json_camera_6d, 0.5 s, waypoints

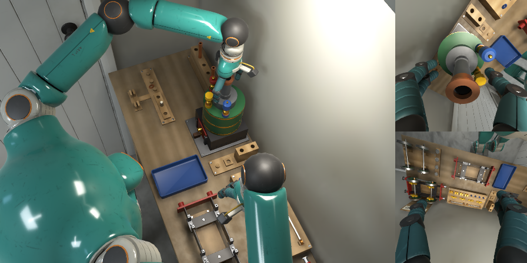R 107 185 898, -1 48 87, -61 -70 38, 126, tips 0 -75 146, 12 74 147, -12 74 147. L 85 -135 1238, -3 48 88, -53 73 -42, 89, tips 0 54 146, 12 -52 147, -12 -52 147. Base. Camera 1277, 2 -48 -87
{"right": {"position": [0.107, 0.185, 0.898], "rotation": [-0.796, 0.525, -0.301, -0.606, -0.699, 0.380], "gripper": 0.126, "thumb": [0.000, -0.075, 0.146], "index": [0.012, 0.074, 0.147], "middle": [-0.012, 0.074, 0.147]}, "left": {"position": [0.085, -0.135, 1.238], "rotation": [0.846, 0.480, -0.232, -0.532, 0.733, -0.424], "gripper": 0.089, "thumb": [0.000, 0.054, 0.146], "index": [0.012, -0.052, 0.147], "middle": [-0.012, -0.052, 0.147]}, "base": [0.000, 0.000, 0.000]}

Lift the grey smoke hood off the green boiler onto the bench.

{"right": {"position": [0.107, 0.185, 0.898], "rotation": [-0.796, 0.523, -0.304, -0.605, -0.702, 0.375], "gripper": 0.126, "thumb": [0.000, -0.075, 0.146], "index": [0.012, 0.074, 0.147], "middle": [-0.012, 0.074, 0.147]}, "left": {"position": [0.083, -0.113, 1.272], "rotation": [0.841, 0.485, -0.239, -0.540, 0.730, -0.418], "gripper": 0.090, "thumb": [0.000, 0.054, 0.146], "index": [0.012, -0.053, 0.147], "middle": [-0.012, -0.053, 0.147]}, "base": [0.000, 0.000, 0.001]}
